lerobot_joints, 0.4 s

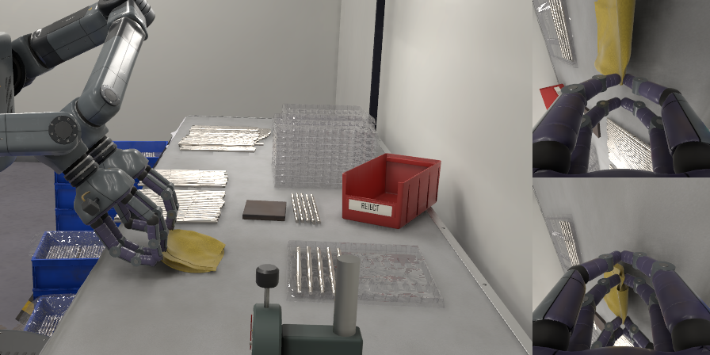R joints 97 111 -101 136 -116 52 33, 520 -368 48, 66 0 -75, -75 0 -66, 0, tips 22 -7 177, 22 7 178, -22 10 177, -22 -9 178. L joints 119 -6 -111 98 -106 73 -72, 521 -204 48, 66 0 -75, -75 0 -66, 1, tips 22 10 175, 22 -10 175, -22 -8 174, -22 8 174. Torso joints 392. Camera 710 -1650 521, 1 97 -25, 100 0 3
{"right_j1.pos": 97.3, "right_j2.pos": 110.9, "right_j3.pos": -101.1, "right_j4.pos": 135.7, "right_j5.pos": -115.8, "right_j6.pos": 52.5, "right_j7.pos": 32.7, "right_grip.pos": 0, "right_thumb_x.pos": 21.9, "right_thumb_y.pos": -7.0, "right_thumb_z.pos": 177.4, "right_index_x.pos": 22.1, "right_index_y.pos": 7.3, "right_index_z.pos": 177.7, "right_middle_x.pos": -22.1, "right_middle_y.pos": 9.8, "right_middle_z.pos": 177.1, "right_ring_x.pos": -22.1, "right_ring_y.pos": -9.5, "right_ring_z.pos": 177.5, "left_j1.pos": 118.5, "left_j2.pos": -6.3, "left_j3.pos": -111.2, "left_j4.pos": 97.5, "left_j5.pos": -105.7, "left_j6.pos": 72.5, "left_j7.pos": -71.5, "left_grip.pos": 1, "left_thumb_x.pos": 22.0, "left_thumb_y.pos": 10.1, "left_thumb_z.pos": 174.7, "left_index_x.pos": 22.1, "left_index_y.pos": -10.0, "left_index_z.pos": 174.5, "left_middle_x.pos": -22.1, "left_middle_y.pos": -8.4, "left_middle_z.pos": 174.1, "left_ring_x.pos": -22.1, "left_ring_y.pos": 8.3, "left_ring_z.pos": 174.0, "t1.pos": 391.7}

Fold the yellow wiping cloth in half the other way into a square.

{"right_j1.pos": 95.8, "right_j2.pos": 116.2, "right_j3.pos": -103.6, "right_j4.pos": 139.5, "right_j5.pos": -119.1, "right_j6.pos": 49.6, "right_j7.pos": 32.5, "right_grip.pos": 0, "right_thumb_x.pos": 21.9, "right_thumb_y.pos": 1.4, "right_thumb_z.pos": 174.0, "right_index_x.pos": 22.1, "right_index_y.pos": -4.6, "right_index_z.pos": 173.0, "right_middle_x.pos": -22.1, "right_middle_y.pos": -0.5, "right_middle_z.pos": 173.2, "right_ring_x.pos": -22.1, "right_ring_y.pos": 1.2, "right_ring_z.pos": 173.0, "left_j1.pos": 118.1, "left_j2.pos": -8.8, "left_j3.pos": -111.8, "left_j4.pos": 99.9, "left_j5.pos": -107.3, "left_j6.pos": 73.8, "left_j7.pos": -66.4, "left_grip.pos": 0, "left_thumb_x.pos": 22.0, "left_thumb_y.pos": 8.1, "left_thumb_z.pos": 173.9, "left_index_x.pos": 22.1, "left_index_y.pos": -6.9, "left_index_z.pos": 173.4, "left_middle_x.pos": -22.1, "left_middle_y.pos": -6.8, "left_middle_z.pos": 173.5, "left_ring_x.pos": -22.1, "left_ring_y.pos": 6.6, "left_ring_z.pos": 173.2, "t1.pos": 392.6}
